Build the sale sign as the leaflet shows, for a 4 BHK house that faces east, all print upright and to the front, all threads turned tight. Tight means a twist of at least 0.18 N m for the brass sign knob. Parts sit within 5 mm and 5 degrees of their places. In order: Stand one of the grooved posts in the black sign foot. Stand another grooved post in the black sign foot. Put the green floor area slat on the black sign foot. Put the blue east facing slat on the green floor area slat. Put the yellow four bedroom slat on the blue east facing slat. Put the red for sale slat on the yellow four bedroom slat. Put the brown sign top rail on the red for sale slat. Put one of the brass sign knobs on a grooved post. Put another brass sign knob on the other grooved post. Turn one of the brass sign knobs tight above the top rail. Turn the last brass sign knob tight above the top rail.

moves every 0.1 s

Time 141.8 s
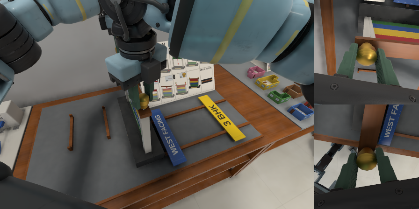C546 R494563309500600500572500570030e563524279 L466565378500600500525500403030e430527313 E515546

R500507501
R500507501500500500500
R500507501
hold
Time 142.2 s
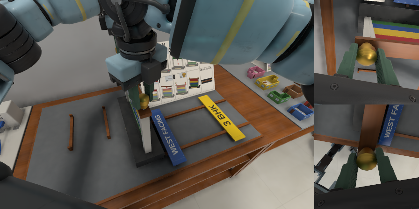C546 R494563309500600500572500570030e563524279 L466565378500600500525500403030e430527313 E515546

hold
R500501501
R500494501
R500484501
R500478501
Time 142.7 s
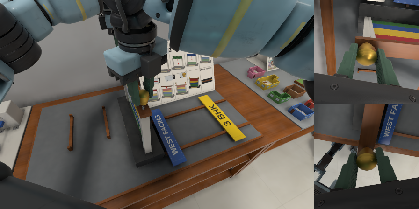C546 R494559309500600500572500570030e562522278 L466565378500600500525500403030e430527312 E515546

R500484500
R500494500
R500499501
hold
hold
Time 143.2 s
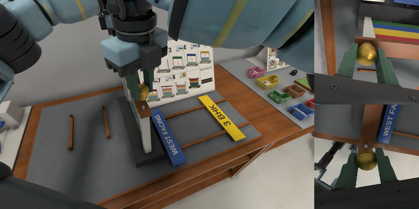C546 R494556309500600500572500570030e562520278 L466565378500600500525500403030e430527312 E515546

hold
R500505500
R500510500
R501513500
R501514500
